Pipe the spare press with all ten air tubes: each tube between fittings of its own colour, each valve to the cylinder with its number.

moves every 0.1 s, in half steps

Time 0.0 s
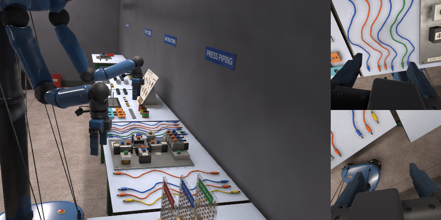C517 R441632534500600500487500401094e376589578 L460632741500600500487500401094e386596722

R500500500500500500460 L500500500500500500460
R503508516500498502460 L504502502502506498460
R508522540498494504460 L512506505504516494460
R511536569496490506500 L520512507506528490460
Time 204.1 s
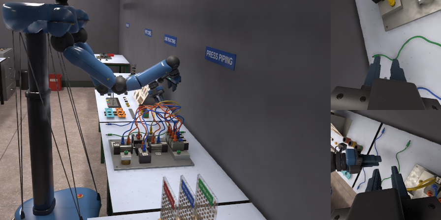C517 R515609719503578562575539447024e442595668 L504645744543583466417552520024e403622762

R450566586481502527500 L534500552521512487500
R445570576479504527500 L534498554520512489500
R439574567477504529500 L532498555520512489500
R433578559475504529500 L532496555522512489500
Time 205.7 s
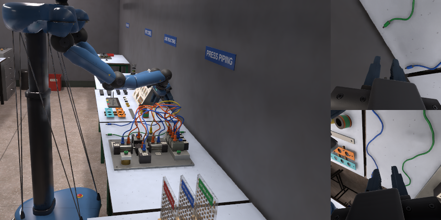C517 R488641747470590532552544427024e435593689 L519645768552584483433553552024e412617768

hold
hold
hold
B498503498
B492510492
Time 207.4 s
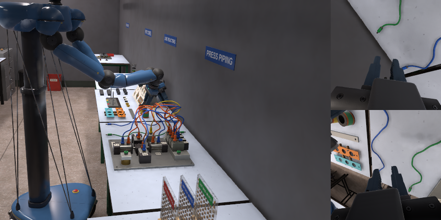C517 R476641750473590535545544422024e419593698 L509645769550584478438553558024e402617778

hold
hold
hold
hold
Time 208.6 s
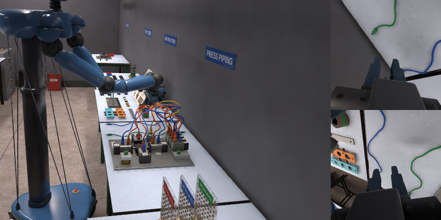C517 R477650751473590535545544422024e419602698 L509654769550584478438553558024e402626778

hold
hold
hold
R478518509494500506500 L507500512506504498500
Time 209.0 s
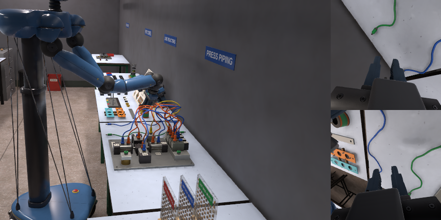C517 R476650751472590534545544422024e419602698 L509654769550584479438552558024e402626778

R449538520485502513500 L513498527512508495500
R427554529477506519500 L520496539516510493500
R414560534473508521500 L528496549520514491500
R406560536469506521500 L532494553524516491500
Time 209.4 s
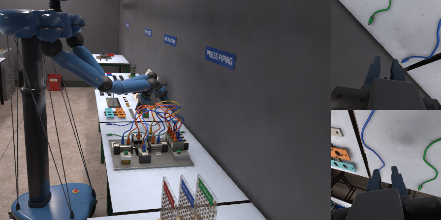C517 R459663758460589520535535413024e415604704 L515653779554583485447547571024e405624780

R404556534469506519500 L532494551524514491500
R401552530469506515500 L530494549524514491500
R397550526467506513500 L528494549524514493500
R395546521468504511500 L530490549524514493500
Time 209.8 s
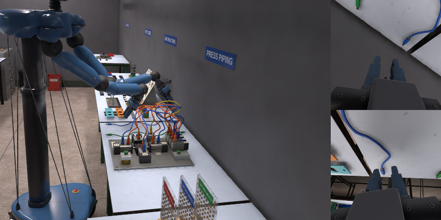C517 R437674764450587500528516405024e407605714 L522652790558581494458535584024e409620783

R399542520470504509500 L528492547522514495500
R415534514474502507500 L520494539518512495500
R442522507482500503500 L515496529514508497500
R470510503490500502500 L507498514508504498500
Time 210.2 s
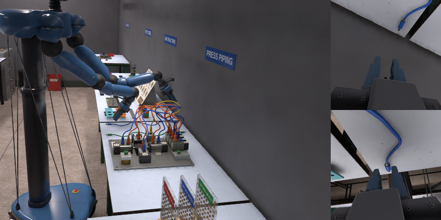C517 R420681767446583485527500404024e401605721 L526651797560580500467525591024e413617785

hold
hold
hold
hold
hold
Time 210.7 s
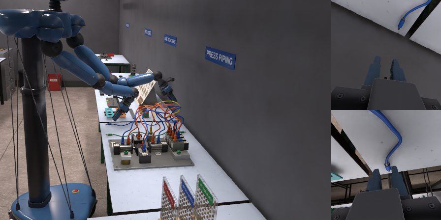C517 R420681767446583485527500404024e401604722 L526651797560580500467525591024e413617785

R488510495
R478520489
R475524487502500500500
R476522489
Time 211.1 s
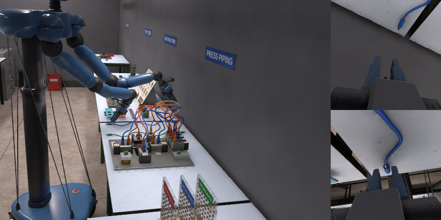C517 R416685766446583485527500404024e397610719 L526651797560580500467525591024e413617785

R480520493 L500498500
R488514495
R492510498
R494506500
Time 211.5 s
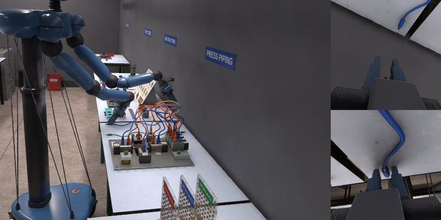C517 R413688765446583485527501404024e395613717 L526651797560580500467525591024e413617785

hold
R500500498
hold
hold
R500500500500500500476
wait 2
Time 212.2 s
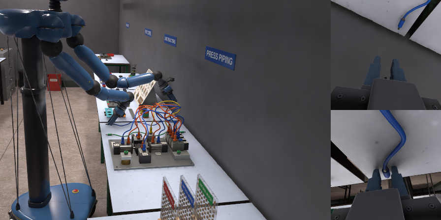C517 R413688764446583485527501404024e394613717 L526651797560580500467525591024e413617785

hold
hold
hold
R500498502
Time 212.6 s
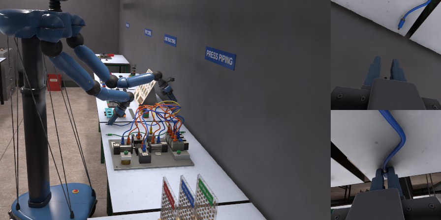C517 R413688764446583485527501404012e395613717 L526651797560580500467525591024e413617785

R514484507504502500500 L500504500500498500500
R525472513510504502500 L500514502502496498500
R523478513524512505500 L498542506512494495500
R512488509538520508500 L496572508522494489500
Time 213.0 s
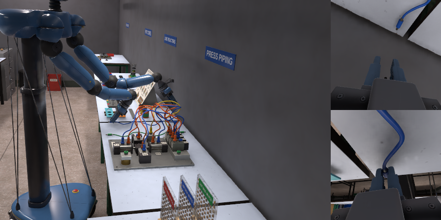C517 R417684767444583496522510403012e396614714 L526656798562579505465522591024e411619784

R496496498540518510500 L496594502531500485500
R484498491536514508500 L500602496537506484500
R481500487526510505500 L504588496533510483500
R485500487516506503500 L506562498523510487500
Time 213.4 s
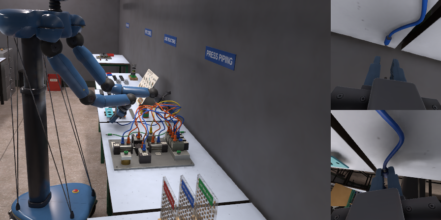C517 R415684765441578524510536407012e389626701 L526676798571568520469504595024e406623780

R492500494 L506532500512506493500
L502510502
hold
R498500500
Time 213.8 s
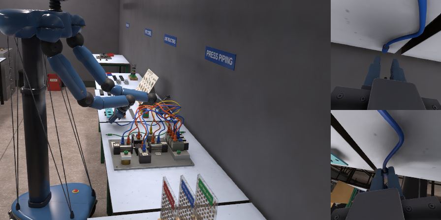C517 R414684765441577526509539408012e388627699 L527681798574564522472500596024e407623780

L502502500
L512520499500502500500
L518536499498504500500
L516530501
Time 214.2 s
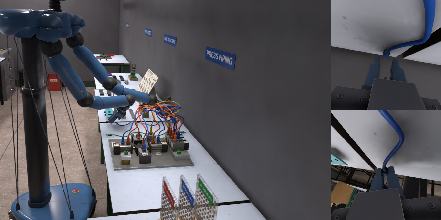C517 R414684765441577526509539408012e387627699 L529685798574564520473500596024e411619781

L508518500
L504508500
L502504500
hold
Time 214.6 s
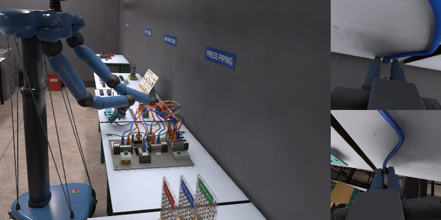C517 R414684765441577526509539408012e388627699 L531688798574564520473501596024e416615781

hold
hold
L500500500500500500476
L498500500
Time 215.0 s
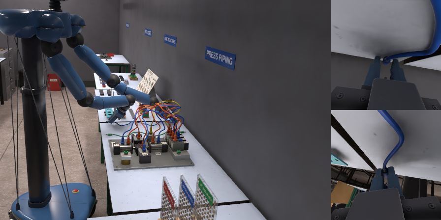C517 R414684765441577526509539408012e387627699 L531688798574564520473501596024e416615781

hold
hold
hold
hold
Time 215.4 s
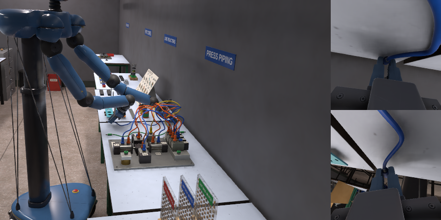C517 R414684765441577526509539408012e387627699 L531688798574564520473501596012e415615781

R506494500502502500500 L496492500498498500500
R518484501506504498500 L490476498496496502500
R542464500516508495500 L484470493488490501500
R570438495526512491500 L480480491478484499500
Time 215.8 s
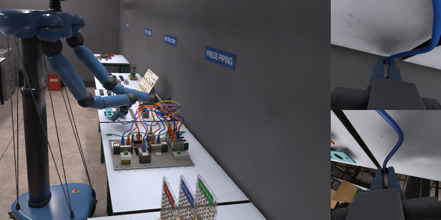C517 R421678765445576536506546412012e389627697 L528684797572566519468507594012e411620780

R587420490532512489500 L478490489472480501500
R589414484533512485500 L479492485470480503500
R587412478533512483500 L481492477468482503500
R581410471531510481500 L479494471468484503500
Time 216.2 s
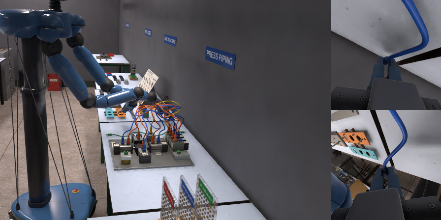C517 R440659760458570558506566425012e393627691 L524682793569572513454528584012e405624780

R578406465531508479500 L478494463468486503500
R572404461529506477500 L476494455468486505500
R566404457527504473500 L478494447468486507500
R562404453527502471500 L477496439466488509500
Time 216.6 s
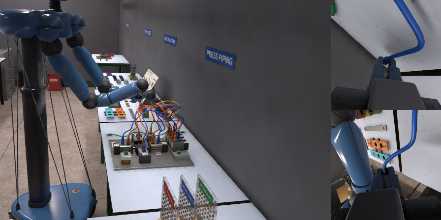C517 R456637750474562574517579441012e398626685 L518681783564577502444545570012e402626778

R558404450525500469500 L473496431466490511500
R556402446524500465500 L471496427465490513500
R551404440522500461500 L465498420465492517500
R547406436520498459500 L462496416465492519500
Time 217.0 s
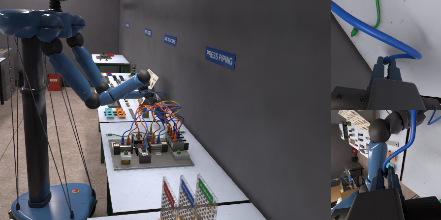C517 R468616737490553584540579454012e404623678 L511680766556582486434554551012e399628776

R547410428518496457500 L458492416467492521500
R545418420516496455500 L453490420469492523500
R546428410512498454500 L447486426469492525500
R546440402510500454500 L445482434471492525500
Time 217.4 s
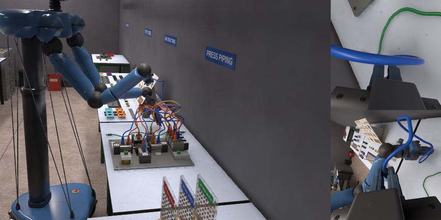C517 R478598718505545589567565463012e410619669 L500678749542585469421551534012e396630773

R545454396508500454500 L442478441475492525500
R543468392504502456500 L440476449477494525500
R541482388500502460500 L442472457479496525500
R539498386498502462500 L444470464481496523500
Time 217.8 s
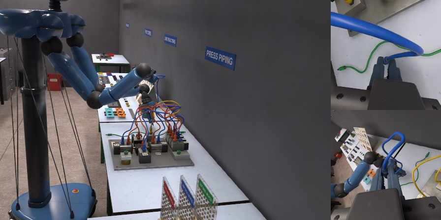C517 R487593693520540590584540464012e412616656 L487672738528586457411540522012e392631772

R534506397497502468500 L449472470485496519500
R525512421497502478500 L461478476489498516500
R516510453497502488500 L477486487494500510500
R507504482 L490494496498500504500
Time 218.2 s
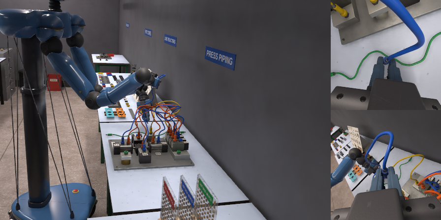C517 R492595678527538589589527462012e412614648 L479668734520585451407532518012e389633772

hold
hold
hold
hold
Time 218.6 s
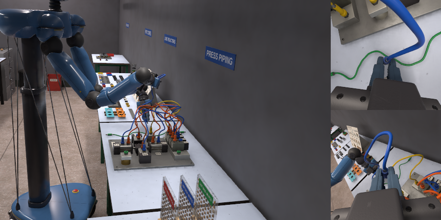C517 R492595678527539588588527462012e412614648 L479668734520585451407532518012e389633772

hold
B500495505
B501486512
B503475521
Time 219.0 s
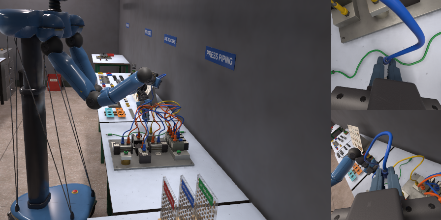C517 R493594680524539589589526464012e413614647 L479668734521585451407532515012e389633770

B504465528
B505456534
B506449540
B508445545
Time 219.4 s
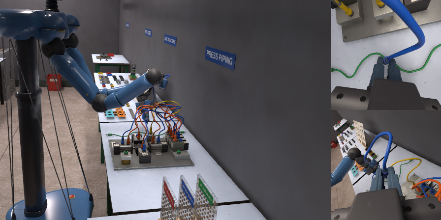C517 R500595676514538591593527474012e423614637 L479668730526585455405532505012e386633757

R500500500 B508442548
B508441549
B508441549
B509443547
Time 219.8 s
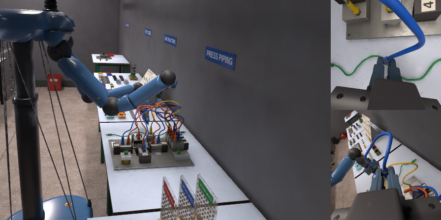C517 R509595676500538592596527489012e439614626 L481668726533585459406532490012e384633739

B508446544
B506452540
B505459535
B504467528
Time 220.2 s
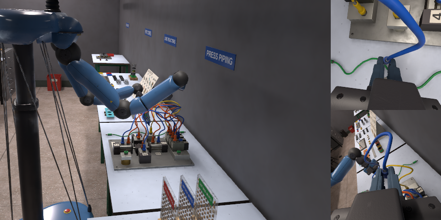C517 R517595676489538592596527500012e453614618 L483668722537585463407532480012e385633723

B503476520
B501486511
hold
hold
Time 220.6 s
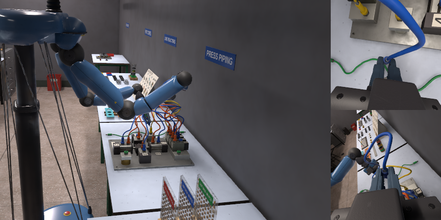C517 R518595676486538591596527503012e458614616 L483668721538585464408532477012e385633718

hold
hold
hold
hold
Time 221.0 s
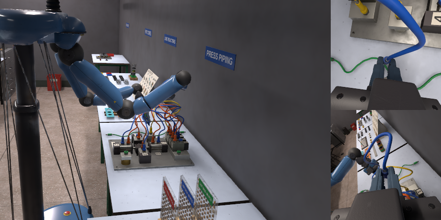C517 R518595677487539591596527503012e458614616 L483668722539585464408532477012e385633718

B500500500
hold
hold
R519510483500500492500 L491492488494500504500
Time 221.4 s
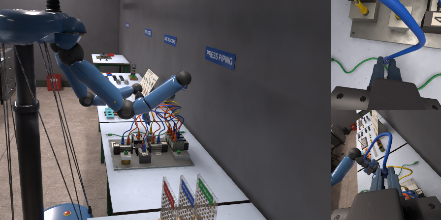C517 R518595677487539591597526503012e458614616 L482668722538585464408531477012e385633718

R544524458501500484500 L483484471490498508500
R557542436499500482500 L478478457488498509500
R561558425497500480500 L472472447483500511500
R555572424493496480500 L471470441481502513500
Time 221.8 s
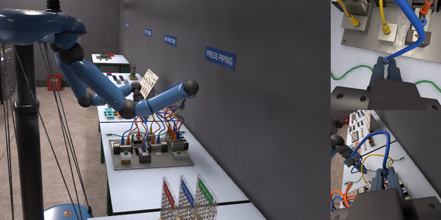C517 R531606662492542591599512504012e461612610 L477662712532583455406521473012e384633717

R545582428491494482500 L473470439481502513500
R533594433489490485500 L475472437481504513500
R521600437487486487500 L475472435483506513500
R505604440486482489500 L475474433485506513500
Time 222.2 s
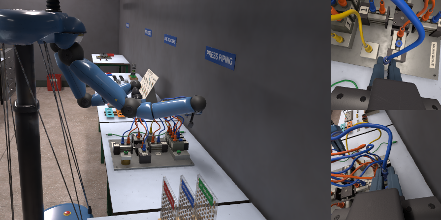C517 R537627648488550586599502513012e464608604 L471656698522580444404508474012e384634715

R490602448488478491500 L477478433485504511500
R479594485492482496500 L487500437488504509500
R475582527494490498500 L494522446492504506500
R478562547496494498500 L502532460
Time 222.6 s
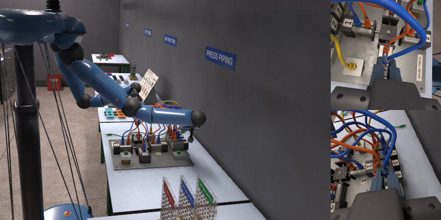C517 R532647647480555581597500524012e465607604 L468658684515577438403500476012e383634712

R484542545 L505534474
R491530528 L503530488
R498526508 L500526496
R500520498 L500522500
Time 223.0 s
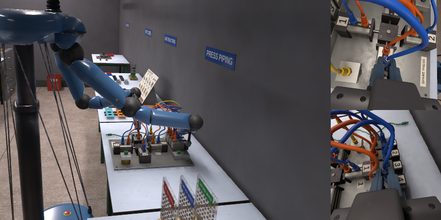C517 R531654652479555581597500525012e464608607 L469664682516577438403500476012e382635710

R500514498 L500516500
R500508500
hold
hold
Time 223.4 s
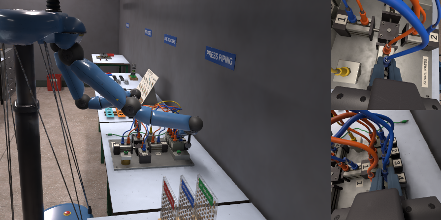C517 R531656652480555581597500525012e464607607 L469666682516577438403500476012e381635710

R500498500
L500500500
hold
hold
R498502502 L498500500498498500500
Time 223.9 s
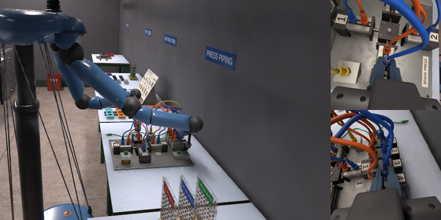C517 R531656652480555581597500525012e465607607 L469666682516577438403500476012e381635710

R498506502498502502500 L498504500
R500508500 L498508502498500500500
R500510500 L500510502
R500510500 L500510500502500500500
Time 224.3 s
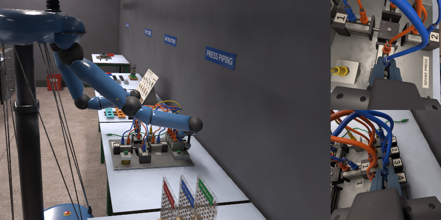C517 R531657652480555581597500524012e465607607 L469667682516575436403500475012e381635710

R500512500498500500500 L500510500
L500508500502500502500
hold
hold
hold
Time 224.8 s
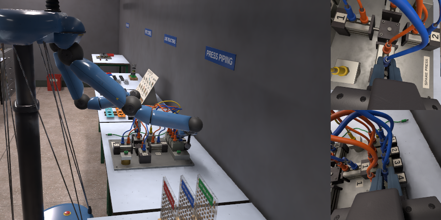C517 R531657652480555581597500524012e465606607 L469668682517576437403500475012e381635710

R500502500
R500492500
R502490500
hold
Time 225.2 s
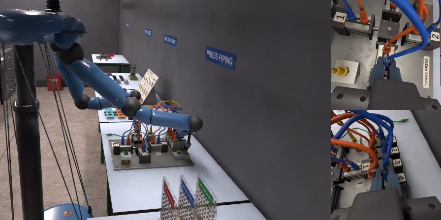C517 R531656652480556580597501524012e464608607 L469668682516576437403500475012e381635710

hold
R500498502
hold
R500500500
hold
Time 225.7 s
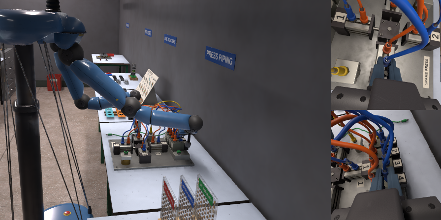C517 R531656652480556580597501524012e464608607 L469668682516576437403500475012e381635710

R500502500502500498500
hold
R502504502
R502506500
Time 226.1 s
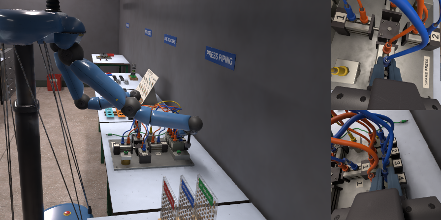C517 R531656652480555581597499524012e464608607 L469668682516576437403500475012e381635710

R500508500
R500510500
R500510500
R500512500
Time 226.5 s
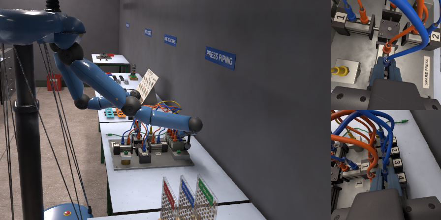C517 R531657652480555581597499524012e465607607 L469668682516576437403500475012e381635710

hold
hold
R502502502
R502492502
R500490502
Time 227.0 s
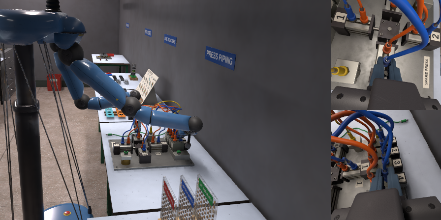C517 R531656652480555581597500524012e464608607 L469668682516576437403500475012e381635710

R498494500
hold
hold
R502500500
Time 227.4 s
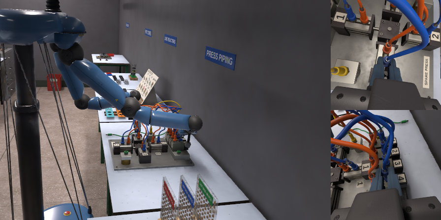C517 R531656652480555581597500524012e464608607 L469668682516576437403500475012e381635710

hold
hold
R502502502
R502504504
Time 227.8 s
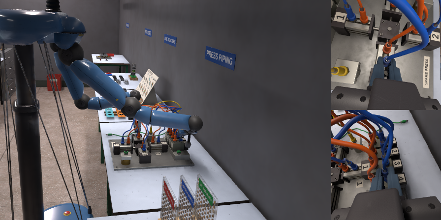C517 R531656652480555581597500524012e464608607 L469668682516576437403500475012e381635710

R500506502
R500508500
R500510500
R502508500
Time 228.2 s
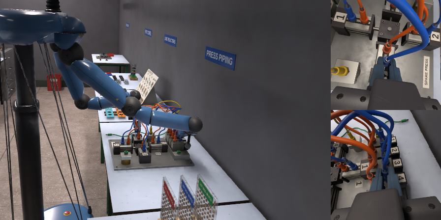C517 R531657653480555581597500524012e465607607 L469668682516576437403500475012e381635710

R502508500
R502510500500500500500
hold
hold
